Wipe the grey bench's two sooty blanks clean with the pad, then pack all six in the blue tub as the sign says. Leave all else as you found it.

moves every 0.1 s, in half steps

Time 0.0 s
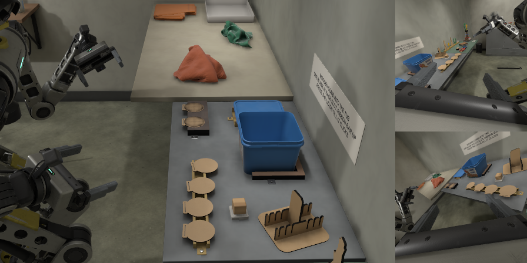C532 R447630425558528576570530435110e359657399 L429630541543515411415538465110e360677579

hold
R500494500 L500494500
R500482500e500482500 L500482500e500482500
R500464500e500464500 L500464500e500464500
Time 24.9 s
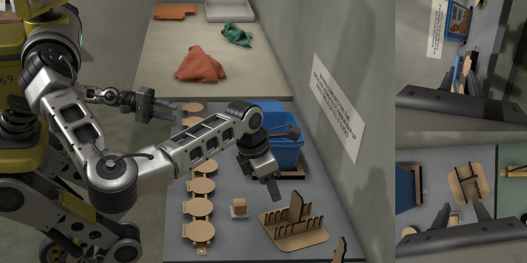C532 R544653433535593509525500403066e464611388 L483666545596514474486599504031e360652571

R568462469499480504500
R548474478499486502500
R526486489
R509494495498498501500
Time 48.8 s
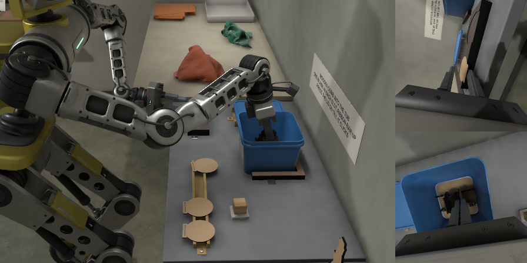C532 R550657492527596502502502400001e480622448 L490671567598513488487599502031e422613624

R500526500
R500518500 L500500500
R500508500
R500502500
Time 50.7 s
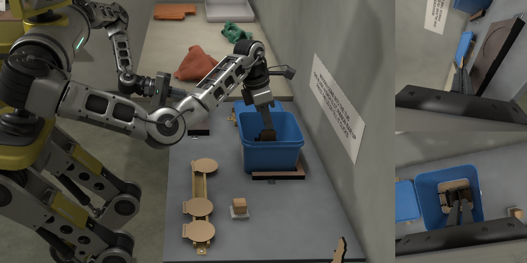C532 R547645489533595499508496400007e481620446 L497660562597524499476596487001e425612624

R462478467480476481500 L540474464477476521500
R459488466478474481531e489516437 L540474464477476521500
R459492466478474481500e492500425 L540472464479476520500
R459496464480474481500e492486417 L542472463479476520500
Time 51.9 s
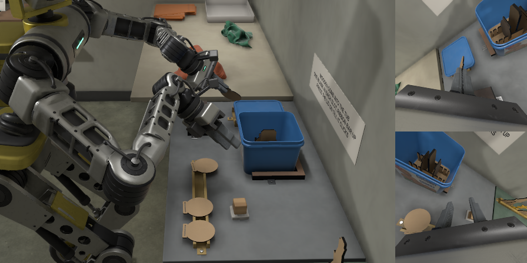C532 R522647466574567492545442431038e468621403 L523642538568570523463559429001e466617595

R468528465480476481500 L538472458478476519500e553448450
R468528465480476481500 L538472458477476521500e545446452
R466530466480476481500 L538472456477476521500e540450449
R466528466480476481500 L538468456478476519500e534462445
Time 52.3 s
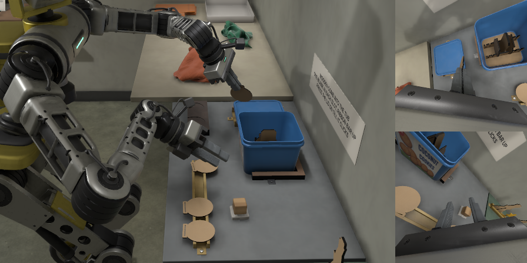C532 R515653460583556496546429447038e457620391 L530636530554581521468543416001e477606584

R464526467480474481500 L538470456478476519500e530462444
R462524467480474481500 L540470456479476520500e526460443
R460522468480476479500 L539474454478476519500e522470438
R460522468478476479500 L539484454476476519500e519478434
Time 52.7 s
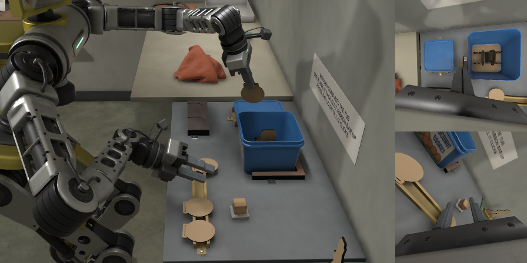C532 R506658452591542506541414470038e445618381 L539630518536592515481523404001e482598571

R458520468478474481500 L540494456476476519500e515484434
R454520469480474481500 L540500456478478519500
R452520470480474481500 L538510456478478519500
R450522470480474481500 L531518462481480516500
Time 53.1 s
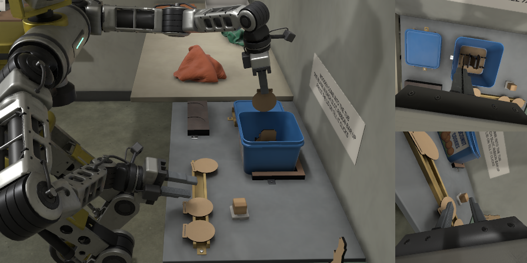C532 R496663445594531518533406491038e432613374 L547630509520598504496504400001e485595556

R450522470480476481500 L522522475488486510500
R456520477483478482500 L513518488493492504500
R469516484488484487500
R483510492494490493500
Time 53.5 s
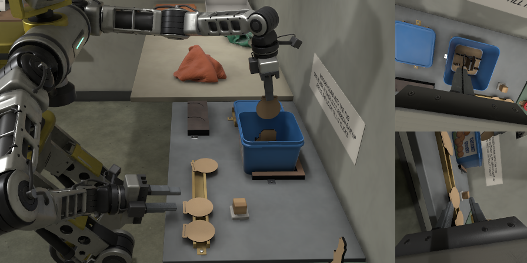C532 R488667441593523528522403506038e425608371 L550633506516599500501500400001e485594550

R495504497
R500500500
hold
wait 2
R504516501 L500544500501498502500
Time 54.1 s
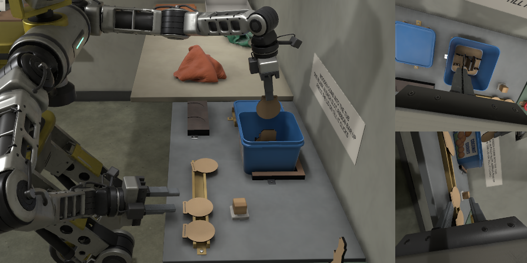C532 R487667441593523529522403506038e425608371 L550633506517599500501500400001e485595550

R511530503498502499500 L502584501
R518524505 L502598501
R521508507500500500500 L500580500
R524502506 L500560500
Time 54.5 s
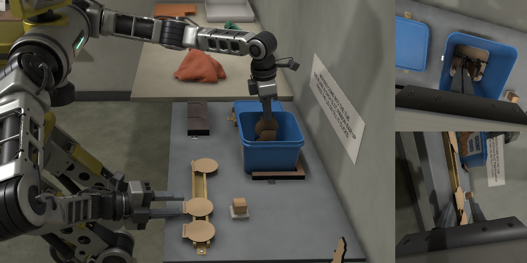C532 R491671442593522528521402507038e428612373 L550651507516599501502500400001e484604550

R524502506 L500542500
R518500505 L500532500
R507498504500500500462 L500530500
R502500501 L500526500
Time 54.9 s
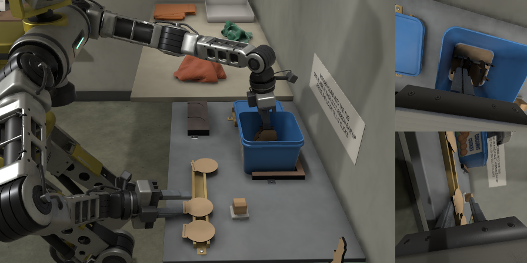C532 R494672443593522528521403507026e429613374 L550659507516599500502500400001e483607549

L500518500
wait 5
L500502500500500500510
L500502500500500500507
hold
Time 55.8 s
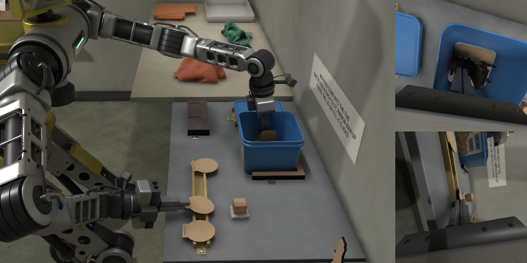C532 R494672443593522528521403507001e429613374 L550661507516599500502500400001e483608549

hold
hold
hold
hold
